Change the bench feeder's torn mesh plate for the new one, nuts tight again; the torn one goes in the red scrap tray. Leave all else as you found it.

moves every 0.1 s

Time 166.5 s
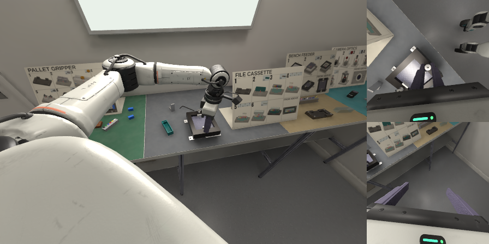C545 R602552234530583547580505440128e572502128 L527615350500600500450500413020e453541339 E536545

L500500500500559501500e501497500
L500500500500559500500
L500500500500559500500
L500500500500559501500
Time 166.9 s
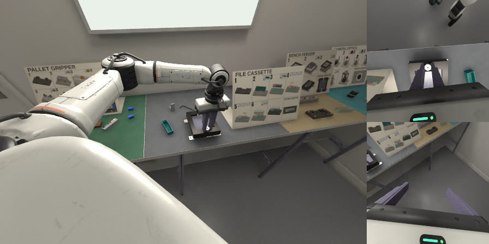C545 R602552234530583547580505441128e572502128 L527614349500600500401500485020e453540339 E536545

L500500500500559501500
L500500500500558500500
L500500500500558500500
L500500500500555501500e502496500
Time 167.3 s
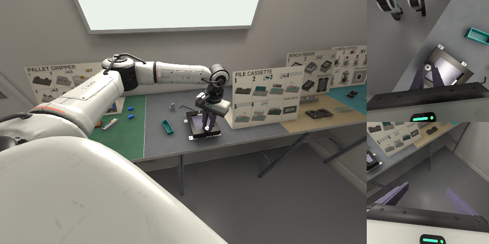C545 R602552234530583547580505440128e572502128 L527615349500600500426500568020e453541339 E536545

L500500500500548500510
L500500500500529500500
hold
hold
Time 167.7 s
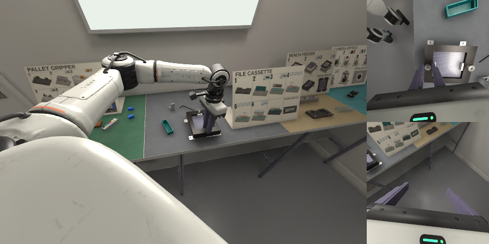C545 R602552234530583547580505440128e572502128 L527614349500600500464500593030e453540339 E536545

L500500500500497500500
L500500500500480500500
L499500500500461500500
L499500500500450500500
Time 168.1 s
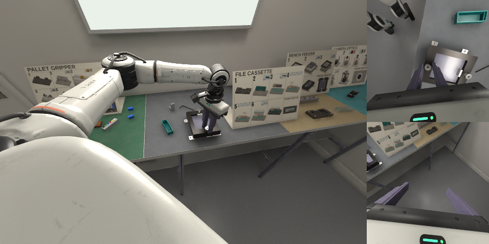C545 R602552234530583547580505440128e572502128 L527614349500600500438500578030e453540339 E536545

L500500500500445500500
L501500500500443500500
L500500500500443500500
L500500500500443500500
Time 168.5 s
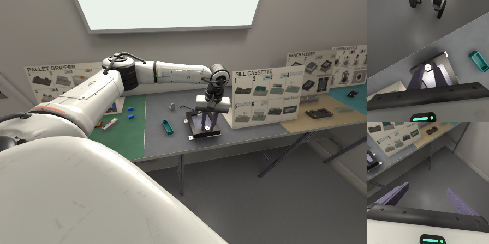C545 R602552234530583547580505440128e572502128 L527614349500600500400500505030e453541339 E536545

L500500500500444500500e500498500
L500500500500444500500
L500500500500443500500
L500500500500443500500
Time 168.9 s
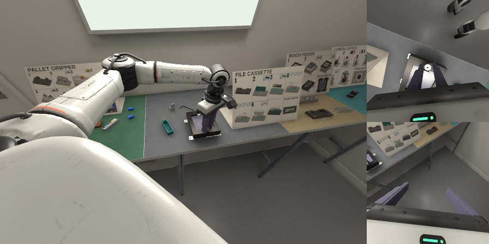C545 R602552234530583547580505440128e572502128 L527615349500600500432500427030e453541339 E536545

L500500500500443500500
L500500500500444500500e499498500
L500500500500444500500
L500500500501443500500
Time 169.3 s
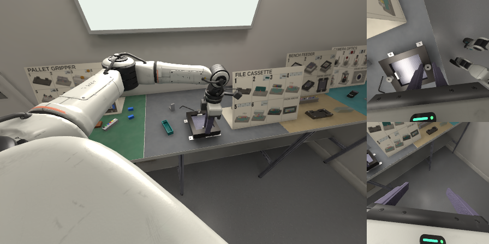C545 R602552234530583547580505440128e572502128 L527615350500600500500500400030e453541339 E536545

L500500500501443500500
L500500500500444500500
L500500500500444500500e499499500
L500500500500443500500
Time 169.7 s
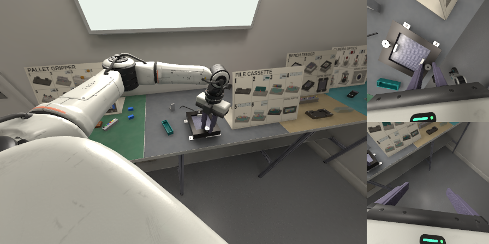C545 R602552234530583547580505440128e572502128 L527615349500600500583500444030e453541339 E536545

L500499500500443500500
L500499500500443500500
L500500500500443500500
L500501500500444500500e499498500
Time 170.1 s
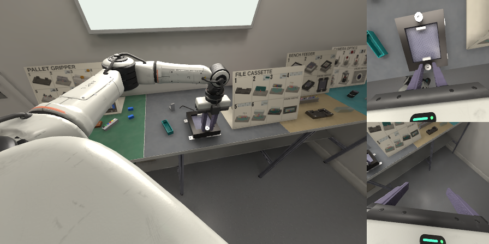C545 R602552234530583547580505440128e572502128 L527614349500600500596500527030e453541339 E536545

L500500500501444500500
L500500500501443500500
L500500500500446500470
L500500500499460500500
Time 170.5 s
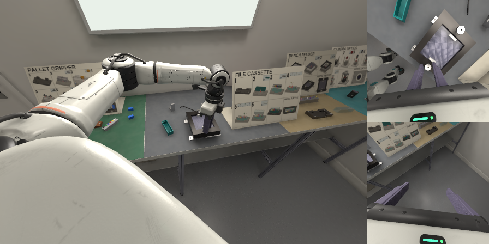C545 R602552234530583547580505440128e572502128 L527614350500600500543500590030e453541339 E536545

L500500500500476500500
L500500500500489500500
hold
hold
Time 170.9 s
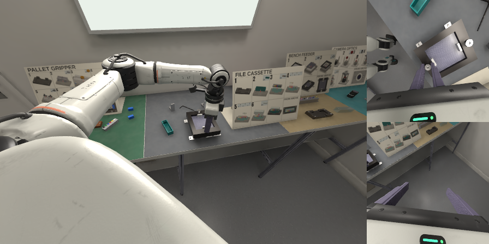C545 R602552234530583547580505440128e572502128 L527614350500600500522500598020e453541339 E536545

hold
hold
L500500500500521500500
L500500500500543500500
L500500500500553500500e500498500
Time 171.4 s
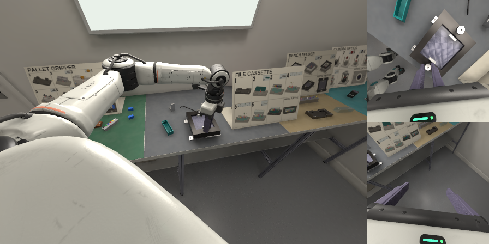C545 R602552234530583547580505440128e572502128 L527614350500600500552500586020e453541339 E536545

L500500500500557500500
L500500500500559500500
L500500500500559500500
L500500500500558500500
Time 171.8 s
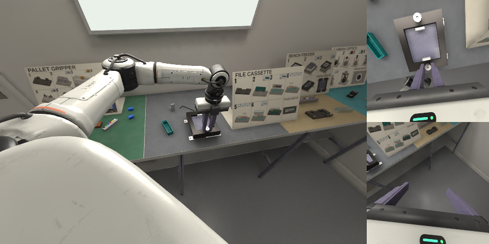C545 R602552234530583547580505440128e572502128 L527615350500600500600500503020e453541339 E536545

L500500500500558500500
L500500500500559500500
L500500500500559500500e501496501
L499500500500559500500
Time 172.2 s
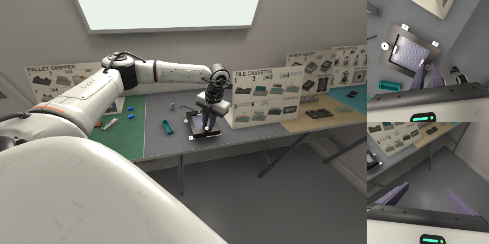C545 R602551234530583547580505441128e572502128 L527614350500600500565500424020e453539339 E536545

L499500500500559500500
L499500500500559500500
L499500500500558500500
L499500500500558500500
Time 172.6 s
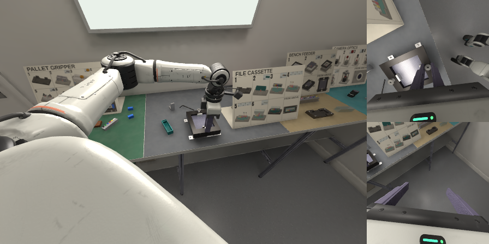C545 R602551234530583547580505440128e572502128 L527614349500600500482500402020e453540339 E536545

L499500500500559500500
L499500500500559500500
L499500500500559500500e501497500
L499500500500559500500
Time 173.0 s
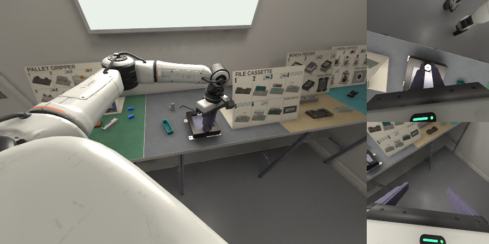C545 R602552234530583547580505440128e572503128 L527614349500600500411500454020e453540339 E536545

L499500500500558500500
L499500500500558500500
L500500500500559500500
L500500500500559500500
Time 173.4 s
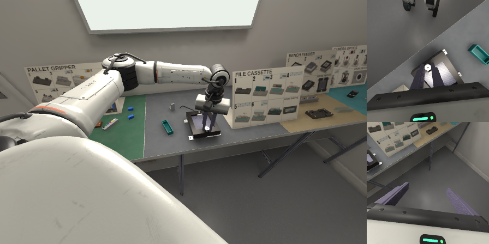C545 R602552234530583547580505440128e572502128 L527615349500600500408500540020e453541339 E536545

L500500500500558500500
L500500500500555500500
L500500500500548500510
L500500500500529500500
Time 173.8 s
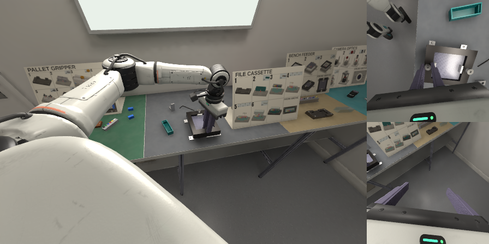C545 R602552234530583547580505440128e572502128 L527615349500600500461500592020e453541339 E536545

L500500500500510500500
hold
L500500500500496500500
L500500500500479500500e499497500
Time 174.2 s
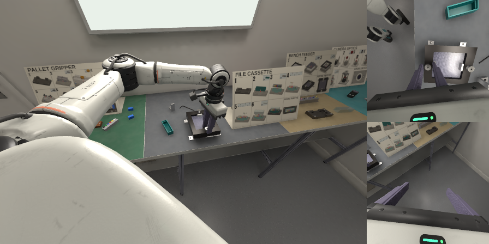C545 R602552234530583547580505440128e572502128 L527615349500600500458500591030e453541339 E536545

L500500500500461500500
L500500500500450500500
L500500500500445500500
L500500500500444500500
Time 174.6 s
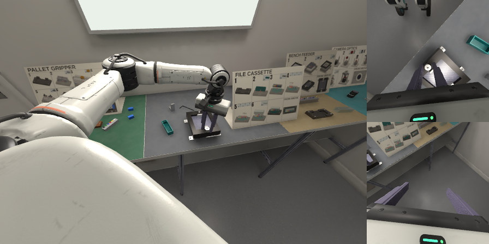C545 R602552234530583547580505440128e572502128 L527615349500600500407500536030e453541339 E536545

L500500500500443500500
L500500500500443500500e499498500
L500500500500444500500
L500500500500444500500
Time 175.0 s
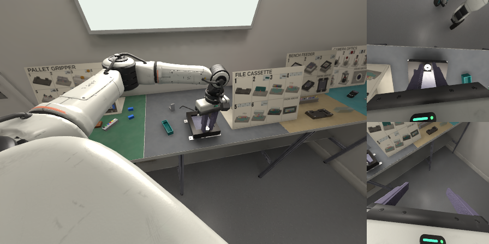C545 R602552234530583547580505440128e572502128 L527615349500600500412499453030e453541339 E536545

L500500500500443500500
L500500500501443500500
L500500500501443500500e498498500
L500500500500444500500
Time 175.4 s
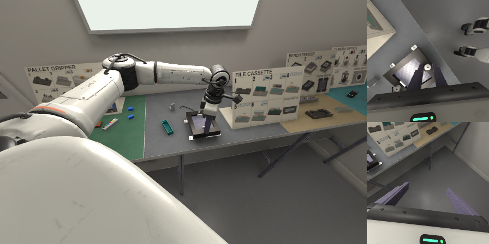C545 R602552234530583547580505440128e572502128 L527615349499600500469500405030e453541339 E536545

L500499500500444499500
L500500500500443499500
L500500500500443500500
L500500500500443500500e502496501
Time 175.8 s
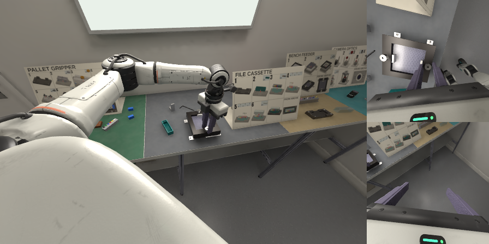C545 R602552234530583547580505440128e572502128 L527614349500600500561500421030e453541339 E536545

L501500500500444500500
L500499500500444500500
L500499500500443500500
L499500500500443500500
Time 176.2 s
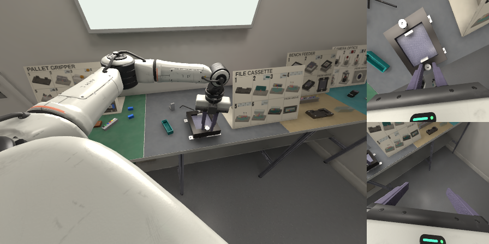C545 R602551234530583547580505440128e572502128 L527614350500600500600500495030e453539339 E536545

L500501500500443500500
L500500500500444500500
L500500500500444500500
L500500500500443500500
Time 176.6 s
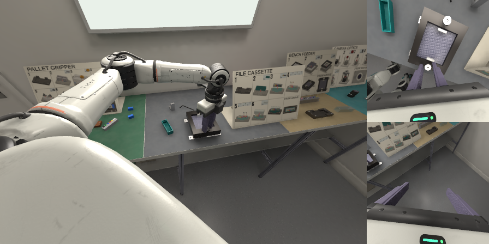C545 R602551234530583547580505440128e572502128 L527614350500600500569500573030e453540339 E536545

L500500500500446500469
L500499500500460500500
L500500500500476500500
L500500500500489500500
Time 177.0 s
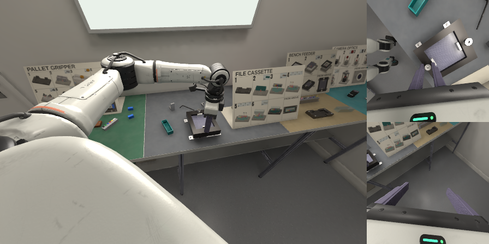C545 R602551234530583547580505440128e572502128 L527614350500600500523500597021e453540339 E536545

hold
hold
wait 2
L500500500500521500500e500496500
L500500500500543500500
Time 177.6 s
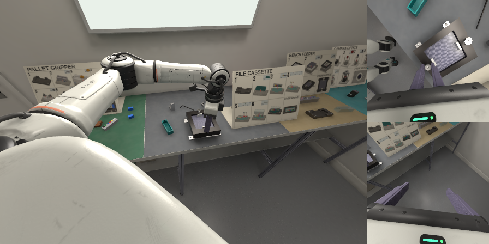C545 R602552234530583547580505440128e572502128 L527614350500600500535500594020e453540339 E536545

L500500500500553500500
L500500500500557501500
L500500499500559501500
L500500499500559500500
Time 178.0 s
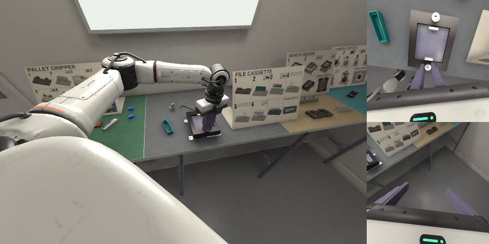C545 R602552234530583547580505440128e572502128 L527614350500600501593500536020e453540339 E536545

L500500499499559500500
L500500499500559500500
L500500499500558500500
L499500499500558501500e500497500
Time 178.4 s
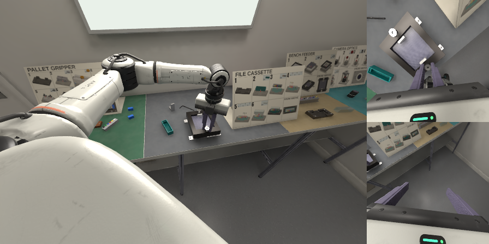C545 R602552234530583547580505440128e572502128 L527614350500600500587500450020e453541339 E536545

L499500499500559501500
L499500499500559501500
L499500500500559501500
L499500500500559501500
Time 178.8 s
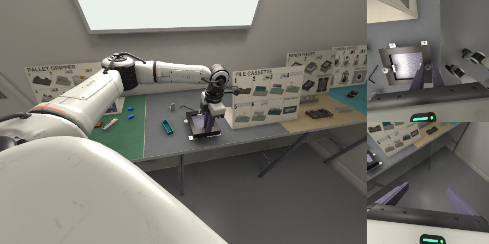C545 R602552234530583547580505440128e572502128 L527614349500600500514500401020e453540339 E536545

L499500500500558501500
L499500500500558501500
L499500500500559500500
L499500500500559500500e499498500
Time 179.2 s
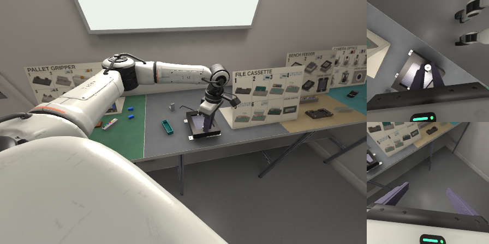C545 R602552234530583547580505440128e572502128 L527614349500600500432500427020e453541339 E536545

L499500500500559500500
L499500501500559500500
L499500501500558500500
L500500501500558500500
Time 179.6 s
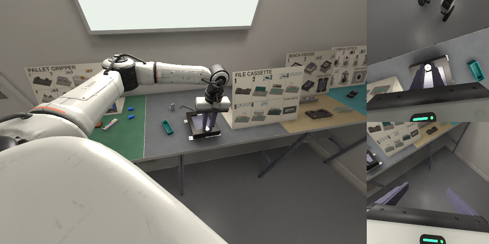C545 R602552234530583547580505440128e572502128 L527615349500600500400500507020e453541339 E536545

L500500501500559500500
L500500501500558500500
L500500501500555500500e499497500
L500500500500548500510
